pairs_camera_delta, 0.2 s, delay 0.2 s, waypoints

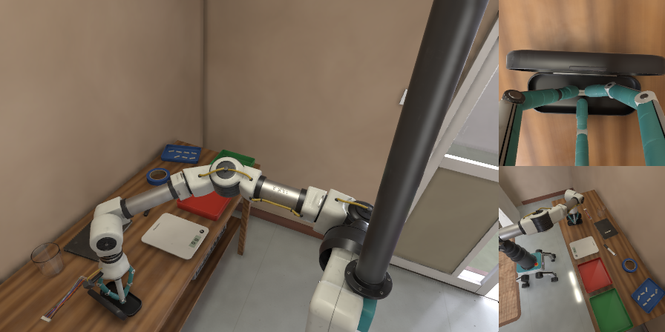R -409 419 927, -11 82 55, -53 -52 67, 10, tips 0 -11 199, 10 5 199, -9 6 199. Base. Camera 938, 10 -81 -58

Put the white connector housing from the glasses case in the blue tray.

position x=-1 y=+5 z=+2 rotation rx=-0.4 ry=-0.7 rz=-0.2 grip=+1 thumb thumb_x=+0 thumb_y=-1 thumb_z=+0 index index_x=+0 index_y=+0 index_z=+0 middle middle_x=+0 middle_y=+0 middle_z=+0 | base forward=+0 left=+0 turn_left=+0.0
